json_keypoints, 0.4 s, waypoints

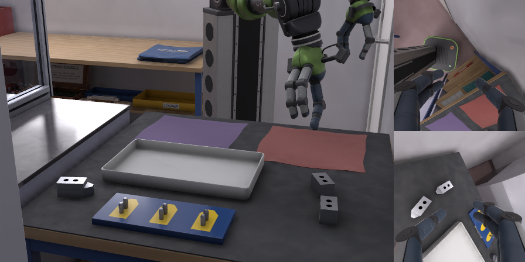R 718 -314 176, 53 -36 -77, 29 -77 56, 50, tips 0 -34 145, 12 33 147, -12 33 147. L 280 169 186, -3 -6 -100, 100 6 -4, 57, tips 0 38 146, 12 -36 146, -12 -36 146. Base. Camera 1504 -907 493, -86 39 -34, 41 91 0
{"right": {"points": [654.0, -270.8, 268.7, 707.3, -286.6, 156.8, 727.9, -340.6, 196.1], "thumb": [0.0, -34.1, 145.5], "index": [11.5, 32.9, 146.6], "middle": [-11.5, 32.9, 146.6]}, "left": {"points": [283.8, 177.3, 305.3, 318.6, 171.8, 184.2, 241.5, 167.2, 187.0], "thumb": [0.0, 38.0, 145.8], "index": [11.5, -36.4, 146.3], "middle": [-11.5, -36.4, 146.3]}, "base": [0.0, 0.0, 0.000]}

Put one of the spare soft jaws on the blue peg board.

{"right": {"points": [652.1, -270.9, 269.7, 705.8, -286.4, 157.9, 726.3, -340.4, 197.0], "thumb": [0.0, -33.8, 145.6], "index": [11.5, 33.4, 146.4], "middle": [-11.5, 33.4, 146.4]}, "left": {"points": [282.2, 177.4, 305.8, 317.2, 172.2, 184.7, 239.8, 167.6, 187.4], "thumb": [0.0, 38.1, 146.4], "index": [11.5, -36.7, 146.4], "middle": [-11.5, -36.7, 146.4]}, "base": [33.5, 10.4, 0.078]}
